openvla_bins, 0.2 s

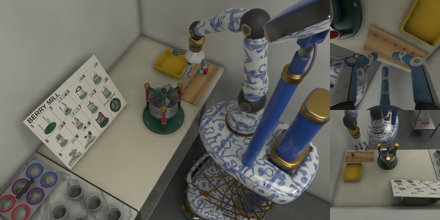R 133 -187 1461, -1 58 81, 57 -66 49, 38, tips 0 -27 146, 24 14 147, -23 13 147. Base. Camera 1222, 1 -58 -82

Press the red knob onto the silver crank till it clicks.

146 121 157 128 128 128 69 128 128 128 128 128 128 128 128 128 128 128 128
